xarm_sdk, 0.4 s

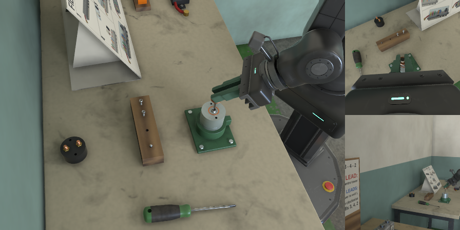R 391 -109 142, 43 -59 -68, -81 -59 0, 10. Camera 803 160 731, -41 -41 -82, -74 67 4
arm.set_servo_cartesian([390.7, -109.4, 142.1, 179.9, -46.9, -53.8])
arm.set_gripper_position(80)

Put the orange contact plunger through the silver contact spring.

arm.set_servo_cartesian([390.4, -110.2, 139.5, 179.9, -47.0, -53.9])
arm.set_gripper_position(1)
